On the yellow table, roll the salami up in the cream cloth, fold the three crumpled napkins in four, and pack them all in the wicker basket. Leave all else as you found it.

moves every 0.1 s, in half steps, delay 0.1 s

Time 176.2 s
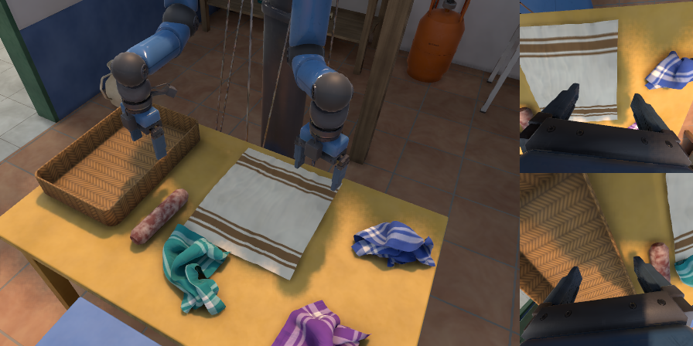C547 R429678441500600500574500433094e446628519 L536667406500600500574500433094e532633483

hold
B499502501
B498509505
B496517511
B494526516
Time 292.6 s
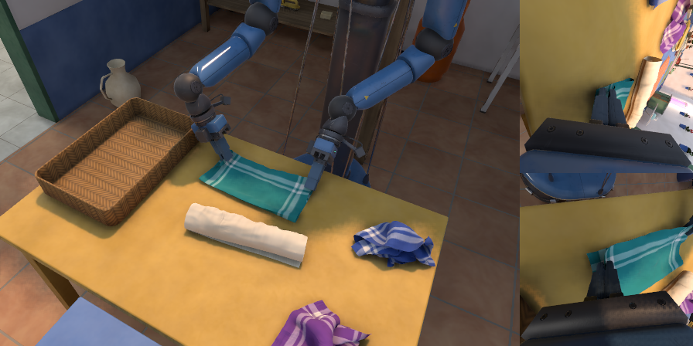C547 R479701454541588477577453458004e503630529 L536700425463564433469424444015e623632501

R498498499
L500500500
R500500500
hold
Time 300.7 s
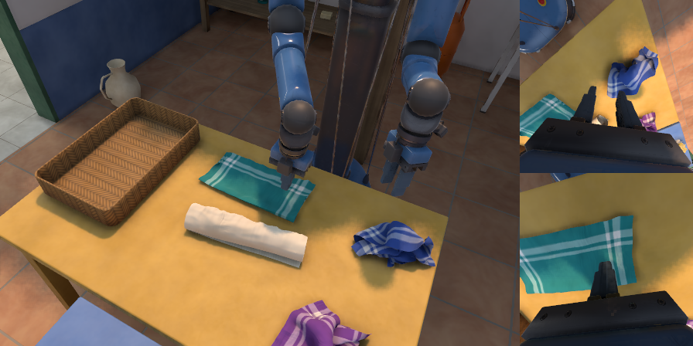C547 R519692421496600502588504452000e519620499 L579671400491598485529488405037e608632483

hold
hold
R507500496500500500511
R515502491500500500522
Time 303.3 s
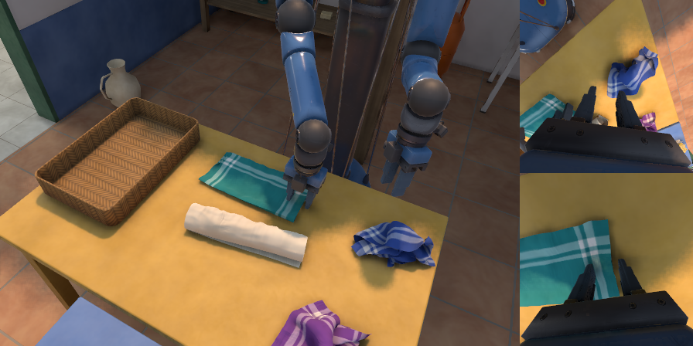C547 R529702415496600503588505452043e524610486 L579671400491598485529488405037e608632483

R500504500
R500506500
R500506500
hold
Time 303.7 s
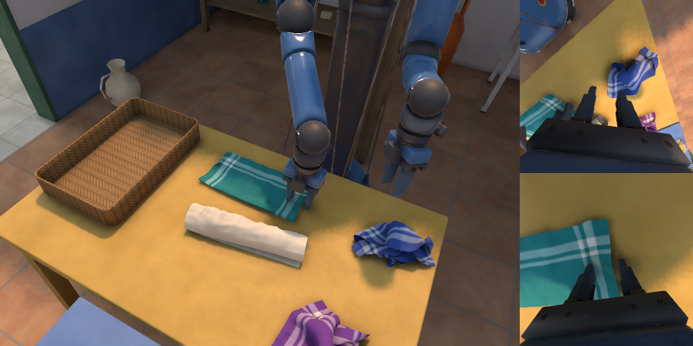C547 R529703415496600503588505452043e524609485 L579671400491598485529488405037e608632483

R500500500500500500494
R498500501
R495500503500500500487
R495500505
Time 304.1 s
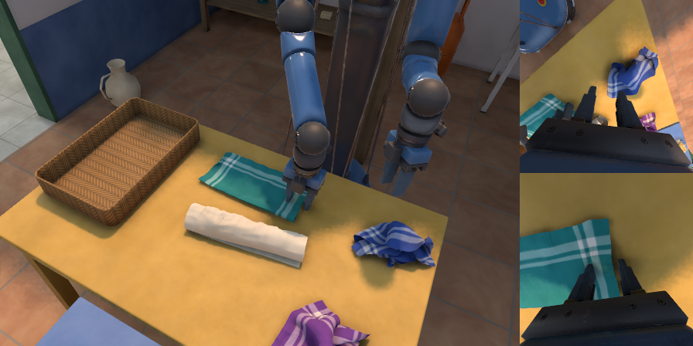C547 R528703415496600503588505452034e523609485 L579671400491598485529488405037e608632483

R495500505500500500488
R493500502
R493502504500500500492
R495504505
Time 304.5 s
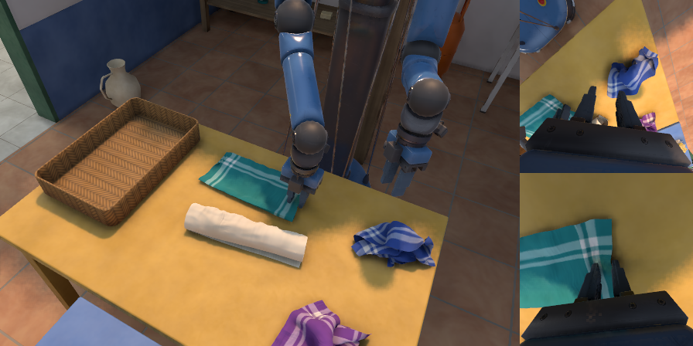C547 R527703416496600503588505452015e523610487 L579671400491598485529488405037e608632483

R494506507500500500492
R490506508500500500492
R487508511
R490506508
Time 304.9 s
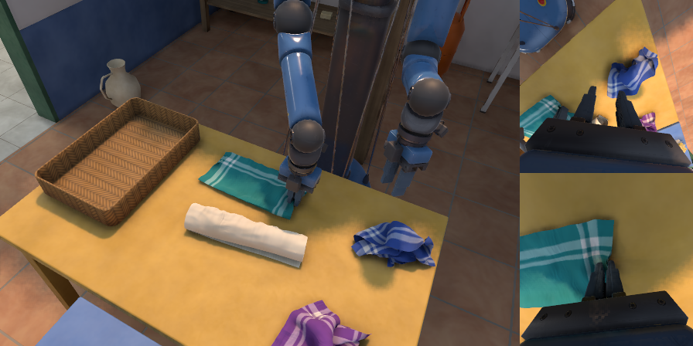C547 R525703417496600502588505452008e522612488 L579671401491598485529488405037e608632483

hold
hold
hold
R499506504500500500495
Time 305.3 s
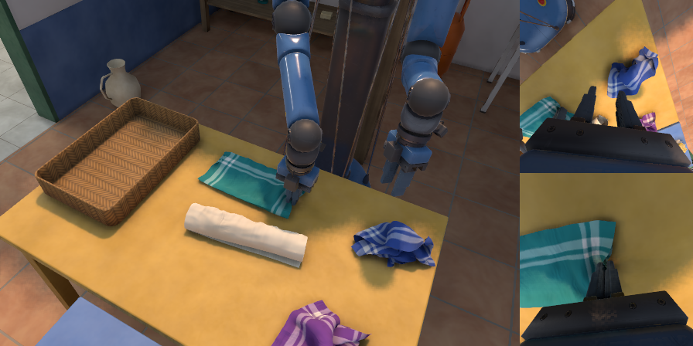C547 R525703417496600502588505452005e522612489 L579671401491598485529488405037e608632483

hold
hold
R499506504502500501500
hold
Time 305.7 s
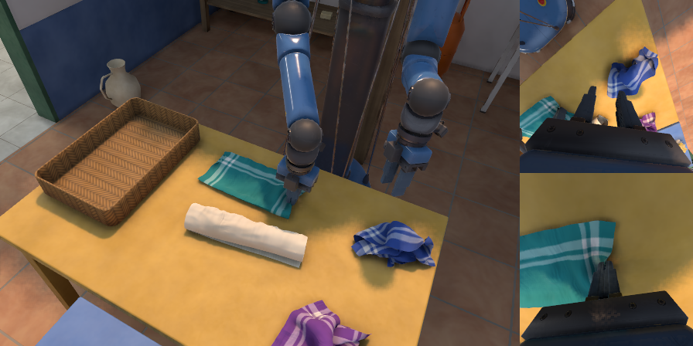C547 R524703417496600502588505452002e522613489 L579671401491598485529488405037e608632483

hold
R492490506
R482480512
R477472515
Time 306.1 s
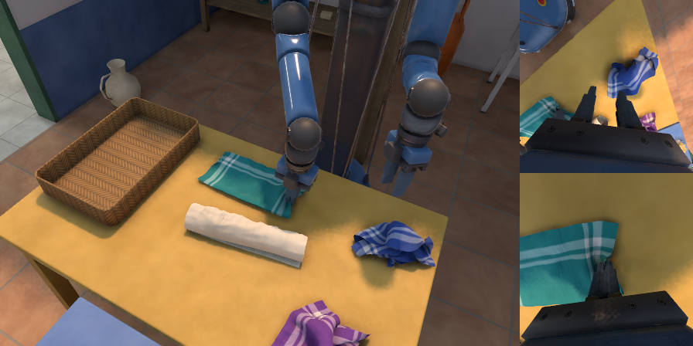C547 R523701418496600503588505452002e521615492 L579671400491598485529488405037e608632483

R475466516
R476466514
R476468514499500498500
R478470513497500495500
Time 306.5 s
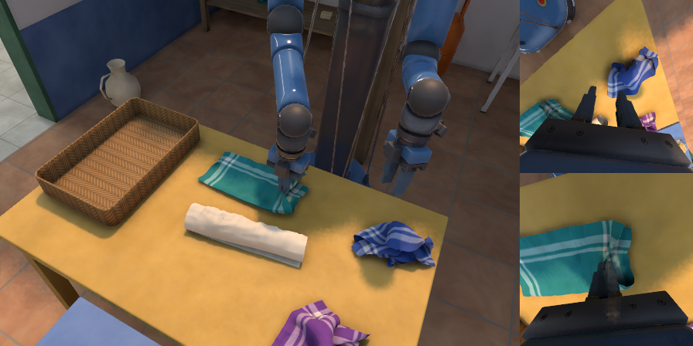C547 R517694422496600502588504452002e518620499 L579671400491598485529488405037e608632483

R478470513497500495500
R476470514497500495500
R474472514498500493500
R474474514498500493500
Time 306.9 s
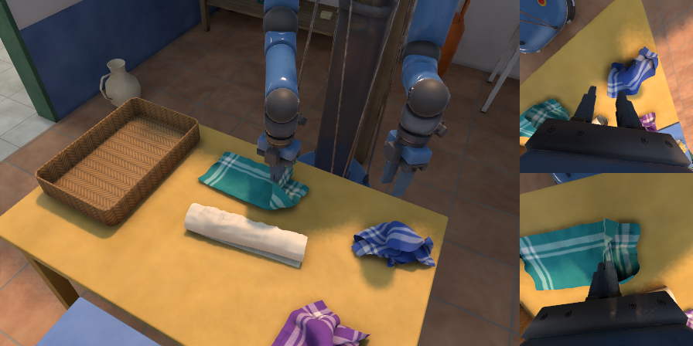C547 R512687425501600499588499452002e515623505 L579671400491598485529488405037e608632483

R474476514498500493500
R471476515496500493500
R468474518496500493500
R468476520496500491500
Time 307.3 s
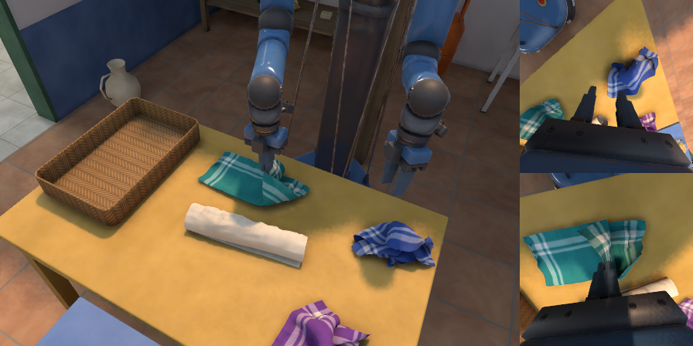C547 R505682428507600496588493452002e512625510 L579671400491598485529488405037e608632483

R469478517494500490500
R472482513494500490500
R479484511496500491500
R490492508498500493500
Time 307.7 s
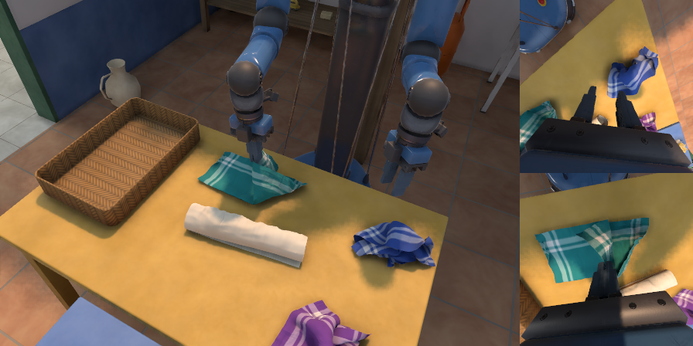C547 R499677431514599493587484453002e509626513 L579671400491598485529488405037e608632483

R498498501
hold
hold
hold
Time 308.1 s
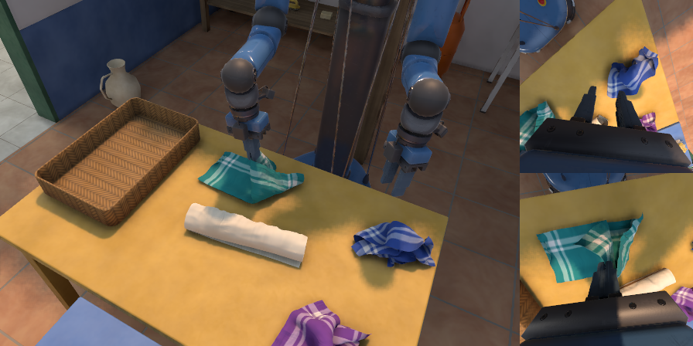C547 R499677432515599492586483453002e509627513 L579671400491598485529488405037e608632483

hold
hold
hold
hold
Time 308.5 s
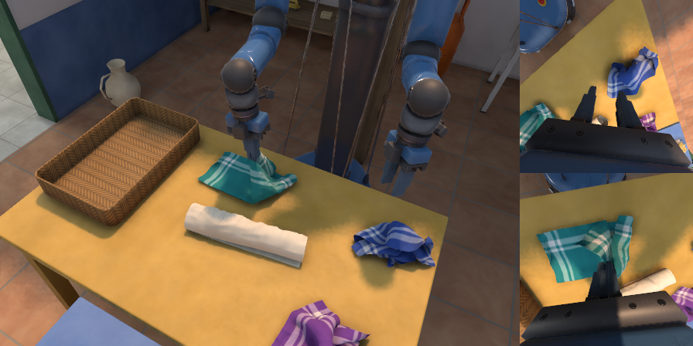C547 R499677432515599492586483453002e509627513 L579671400491598485529488405037e608632483

hold
hold
hold
hold
R492502506497500497500
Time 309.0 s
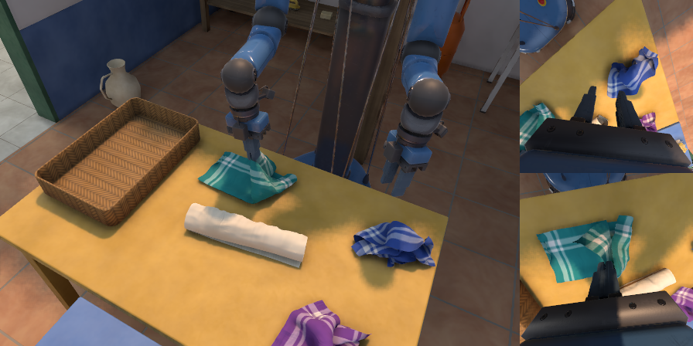C547 R499677432515599492586483453002e509627513 L579671400491598485529488405037e608632483

R485506510495500495500
R477510515496500493500
R473512516496500493500
R470516519496500493500
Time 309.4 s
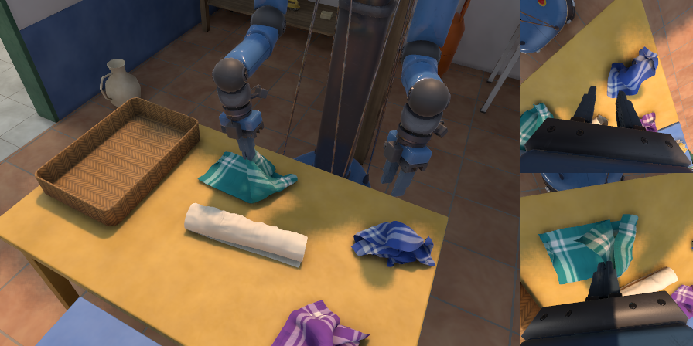C547 R494679434520597489585477453002e507628517 L579671400491598485529488405037e608632483

R470516519496500493500
R470516519496500493500
R470516519496500493500
R472516520496500493500
